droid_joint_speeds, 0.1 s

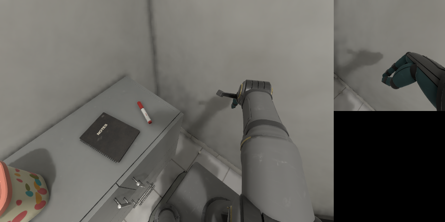R joints 48 -21 71 118 10 34 19, 423 193 886, 0 0 -100, 100 6 0, 0, tips 12 32 103, 16 40 105, 6 36 58. Torso joints 379. Base. Head 40 57. Camera -7 204 1338, 42 35 -84, 64 -77 0

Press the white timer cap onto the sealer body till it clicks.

[0.08, 0.02, 0.11, 0.06, -0.02, -0.10, 0.04, 1.00, 0.000, 0.000, 0.000, 0.000, 0.000, 0.000, 0.000, 0.000, 0.000, -0.092, 0.000, 0.000, 0.00, 0.00, 0.00]
